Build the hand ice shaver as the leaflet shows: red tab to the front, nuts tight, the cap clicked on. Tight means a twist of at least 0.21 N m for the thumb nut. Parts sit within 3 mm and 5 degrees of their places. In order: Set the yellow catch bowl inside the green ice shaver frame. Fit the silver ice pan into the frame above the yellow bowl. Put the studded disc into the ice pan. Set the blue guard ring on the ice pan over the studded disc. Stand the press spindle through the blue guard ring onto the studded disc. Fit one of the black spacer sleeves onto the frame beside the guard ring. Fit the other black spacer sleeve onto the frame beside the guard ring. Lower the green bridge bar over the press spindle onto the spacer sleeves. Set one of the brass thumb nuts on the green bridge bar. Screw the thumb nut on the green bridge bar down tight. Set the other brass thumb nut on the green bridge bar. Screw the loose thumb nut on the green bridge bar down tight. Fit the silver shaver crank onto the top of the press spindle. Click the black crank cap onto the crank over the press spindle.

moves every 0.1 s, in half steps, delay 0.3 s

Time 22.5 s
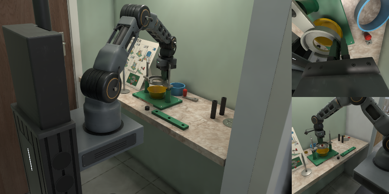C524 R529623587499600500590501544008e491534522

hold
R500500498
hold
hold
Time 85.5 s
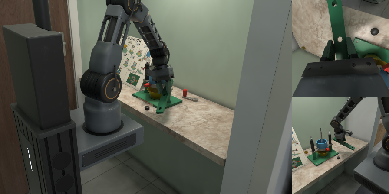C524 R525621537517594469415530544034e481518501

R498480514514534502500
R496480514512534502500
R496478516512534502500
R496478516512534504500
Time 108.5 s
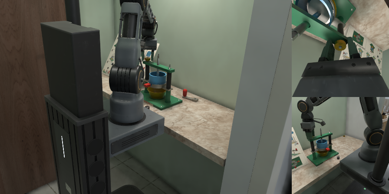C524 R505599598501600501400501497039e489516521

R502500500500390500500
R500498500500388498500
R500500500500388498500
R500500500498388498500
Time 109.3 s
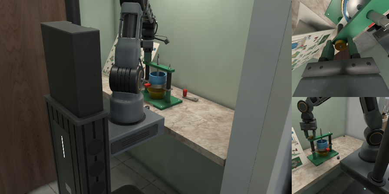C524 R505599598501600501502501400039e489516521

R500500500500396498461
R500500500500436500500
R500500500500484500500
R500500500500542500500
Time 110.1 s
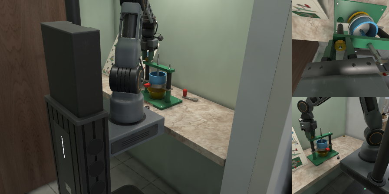C524 R505599598501600501578500438029e489516521

R500500500500612500500
R500500500500610502500
R500500500502610502500
R500500500502610500500
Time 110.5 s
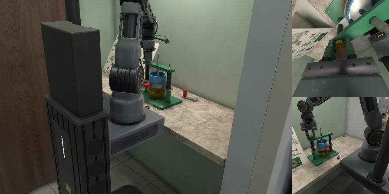C524 R505599598501600501507501400029e489516521

R500500500500612500500
R500500500500612502500
R500500500502612500500
R500500500502610500500
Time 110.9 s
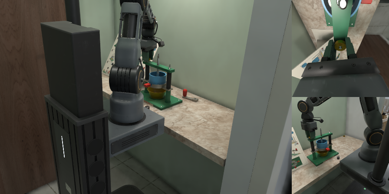C524 R505599598501600501432501427029e489516521

R500500500502610502500
R500500500500610502500
R500500500500612502500
R500500500502612502500
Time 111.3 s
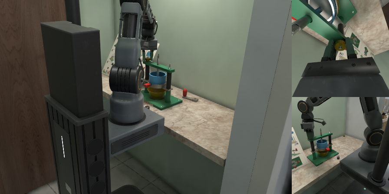C524 R505600598501600501400501491029e489516521

R500500500502612502500
R500500500502610502500
R500500500502610502500
R500500500502612500500
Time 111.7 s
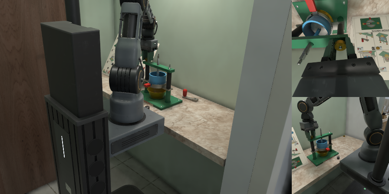C524 R505600598501600501434500575029e489516521

R500500500502610500500
R500500500502610500500
R500500500502610502500
R500500500502612502500
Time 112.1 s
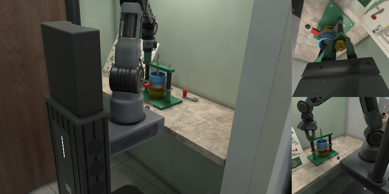C524 R505600598501600501510499599029e489516521

R500500500500612500500
R500500500500610500500
R500500500500602500500
R500500500500564500500
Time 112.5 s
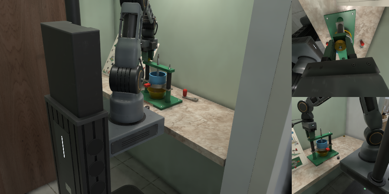C524 R505600598501600501581499559029e490516521

R500500500502524500500
hold
hold
R500500500500500500510
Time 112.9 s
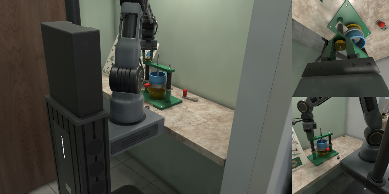C524 R505600598501600500600499506029e490516522

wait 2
R500500500500494500500
R500500500500456500500
R500500500498414500500
R500500500498392500500
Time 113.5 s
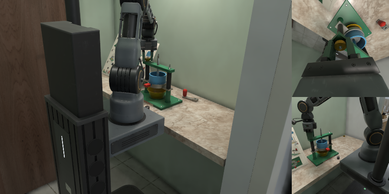C524 R505600598501600501600499504036e489516521

R500500500500390500500
R500498500500388500500
R502498500500388498500
R500500500500388498500
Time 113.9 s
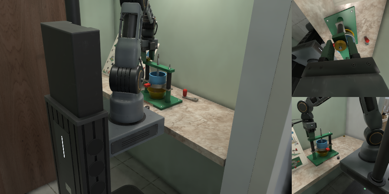C524 R505600598501600500578499562039e489516522

R500500500500390500500
R500500500498390500500
R500500500498388498500
R500500500500388498500
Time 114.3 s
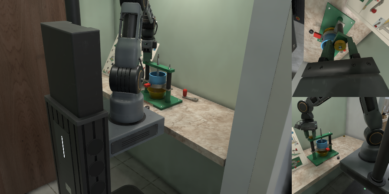C524 R505600598501600501506499600039e489516521

R500500500500390500500
R502500500498390500500
R500500500498388500500
R500500500500390500500
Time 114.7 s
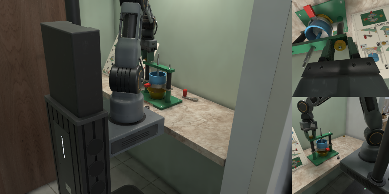C524 R505600598501600501431500572039e489516521

R500500498500390498500
R500500498500390498500
R500500500500388500500
R500500500500388500500
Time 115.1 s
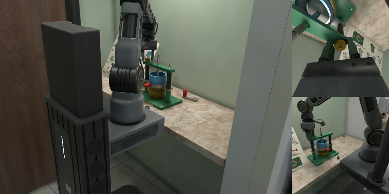C524 R505600598501600501400501498039e490516522

R500500500500390498500
R500500500500390498500
R500500500498390498500
R500500500498390498500
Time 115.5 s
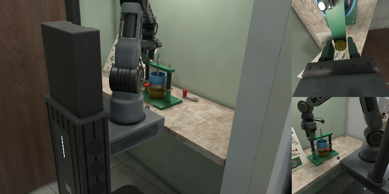C524 R505600598500600501427501432039e490516521

R500500500500390500500
R500500500500388500500
R500500500500388500500
R500500500500388498500
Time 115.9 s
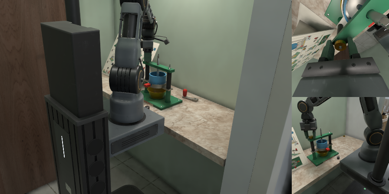C524 R505600598501600501501501400039e489516521

R500498500500398498461
R500498500500436500500
R500500500500486500500
R502502500500544500500
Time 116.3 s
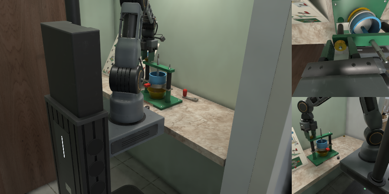C524 R505600598500600501574500433039e490516521

R500500500500588500500
R500500500500606502500
R500500500500610502500
R500500500500612500500
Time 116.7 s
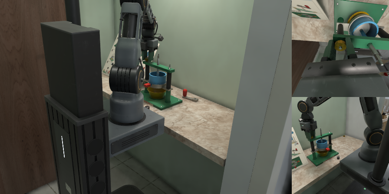C524 R505600598501600501583500444030e490516521

R500500500502612500500
R500500500502610502500
R500500500502610502500
R500500502500610500500
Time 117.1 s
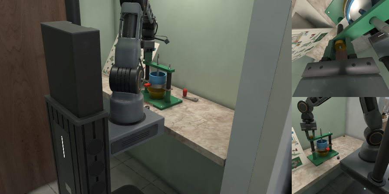C524 R505600598501600501506501400029e490516522

R500500502500612500500
R500500502502612500500
R500500502502610502500
R500500502502610502500
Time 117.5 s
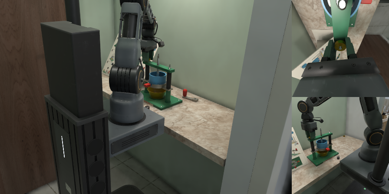C524 R505600598501600501431501428029e490516522

R500500502502612500500
R500500502502612500500
R500500502502610502500
R500500502502610502500
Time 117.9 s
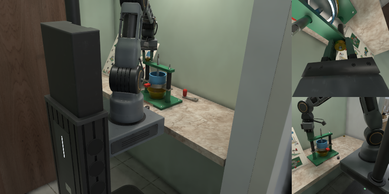C524 R505600598501600501400501502029e490516521

R502500502502612502500
R502500502502612502500
R502500500502612500500
R502500500502610500500
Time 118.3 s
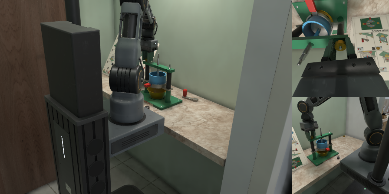C524 R505600598501600501434500575029e489516521

R502500500502610502500
R502500500502610502500
R502500500502612500500
R500500500500612500500
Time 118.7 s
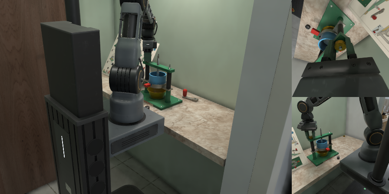C524 R505600598501600500510499599029e489516522

R500500500500610500500
R500500500502610500500
R500500500502604500500
R500500500500566500500
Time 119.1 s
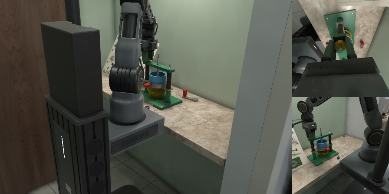C524 R505600598501600501574499567029e490516522

hold
hold
hold
R500500500500500500510
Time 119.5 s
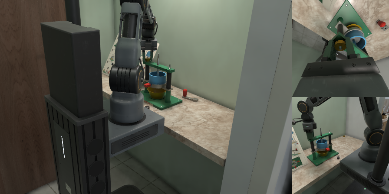C524 R505600598501600501600499504029e490516522

hold
R500500500500502500500
R500500500500494500500
R500500500500458500500
R500500500500418500500
R500500500500400500500
R500500500500398500500
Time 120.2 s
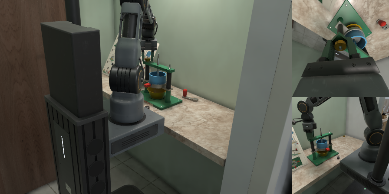C524 R505600598501600501600499505039e490516522

R502500500500398498500
R502500498500396498500
R500500498498396500500
R500500500498396500500
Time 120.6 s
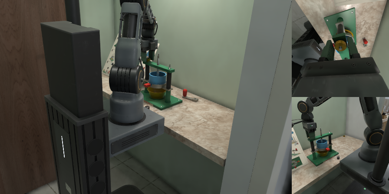C524 R505600598500600501575499566039e490516522

R500500502500396500500
R500498500500398498500
R500498500500398498500
R500500500500396500500
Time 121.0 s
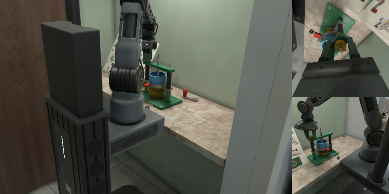C524 R505600598501600501517499599039e490516522

R500502500498396500500
R500500500498396498500
R500500500500396498500
R500500500500396500500
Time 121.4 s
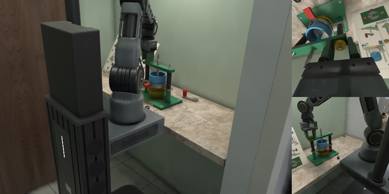C524 R505600598501600501435499576039e490516521

R500500498500398500500
R500500500500398500500
R500500500500396498500
R500500500498396498500
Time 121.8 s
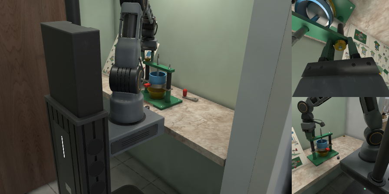C524 R505600598501600501400501509039e490516522

R500500500498396498500
R500500500500398500500
R500500500500398500500
R500498500500396500500
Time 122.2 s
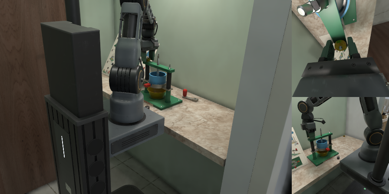C524 R505600598501600501423501437039e490516522

R500498500500396498500
R500500500500396498500
R500500500500396500500
R500500500498398500500
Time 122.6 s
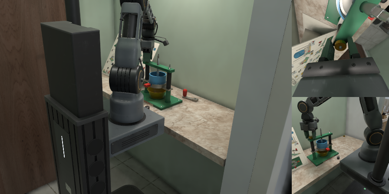C524 R505600598500600501489501401039e490516522

R500500498500398498500
R500500500500404498461
R500500500500440500500
R500500500500486500500
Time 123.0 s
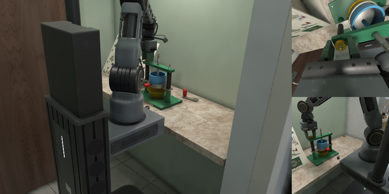C524 R505600598500600501561500421039e490516522

R500500500500544500500
R500500500500588500500
R500500500500608502500
R500500500502610502500
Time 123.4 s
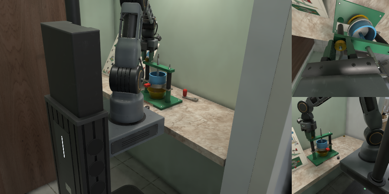C524 R505600598501600501589500455030e490516522

R500500500502612500500
R500500500502612500500
R500500500502612502500
R500500500502610502500
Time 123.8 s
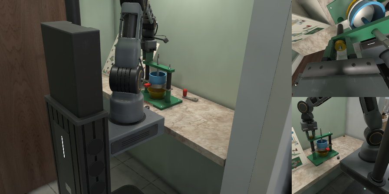C524 R505600598501600501537500407029e490516522

R500500500502610500500
R500500502500610500500
R500500502500612502500
R500500502502612502500
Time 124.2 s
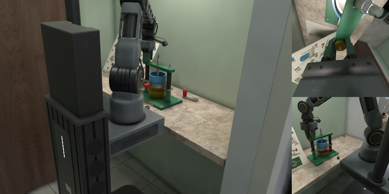C524 R505600598501600501456501410029e490516521

R500500502502610500500
R500500502502610500500
R500500502502612502500
R500500502502612502500
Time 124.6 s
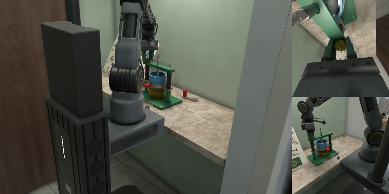C524 R505600598501600501404501471029e490516522

R500500502500610502500
R502500502500610502500
R502500502502612500500
R502500500502612500500
